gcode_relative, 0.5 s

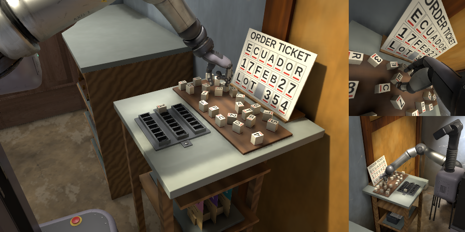R 612 -10 854, 0 0 -100, 87 -50 0, 19, tips 12 17 104, 13 62 106, 5 36 62, -8 34 55. Base. Camera 210 -701 1261, 28 78 -55, 93 -36 -2

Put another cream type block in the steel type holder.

G91 G1 X-0.3 Y0.1 Z-17.2
